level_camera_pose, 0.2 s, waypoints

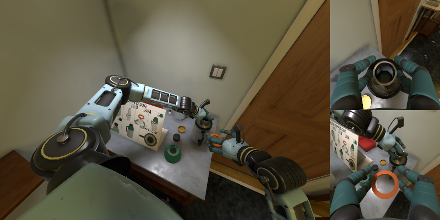R 218 417 250, -22 58 79, 96 0 27, 53, tips 19 -35 131, 19 34 131, -19 35 131, -19 -35 131. L 256 510 443, 73 65 21, 27 0 -96, 37, tips 19 27 131, 19 -26 131, -19 -32 132, -19 32 132. Base. Head 40 45. Camera 734, 0 71 70, 100 0 0
R555604313478558579596500527053t500500500i500500500m500500500r500500500 L564627361573565521527500404037t500500500i500500500m500500500r500500500 B500500500 E500500

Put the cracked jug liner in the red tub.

R555604312478558579596500527053m500468491r500531491 L564623361573565520527500404038i500499500m500511498r500489498
